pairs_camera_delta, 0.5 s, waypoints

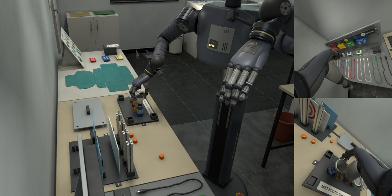R -39 -7 1475, -1 88 47, -96 13 -26, 41, tips 15 19 124, 24 75 125, 6 75 125, -10 42 56, -22 42 51. L 235 -19 691, -1 88 48, 70 -34 63, 96, tips 15 12 123, 21 -106 124, 4 -106 125, -13 -107 122, -28 -104 102. Base. Camera 1638, 1 -88 -48

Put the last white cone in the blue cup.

R: position x=-1 y=+6 z=+6 rotation rx=+0.4 ry=+0.2 rz=+0.1 grip=-15 thumb thumb_x=+0 thumb_y=+10 thumb_z=-1 index index_x=-1 index_y=-6 index_z=-1 middle middle_x=+0 middle_y=-5 middle_z=-1 ring ring_x=+0 ring_y=+0 ring_z=+0 little little_x=+0 little_y=+0 little_z=+0 | L: position x=-1 y=+1 z=+0 | base forward=+0 left=+0 turn_left=+0.0
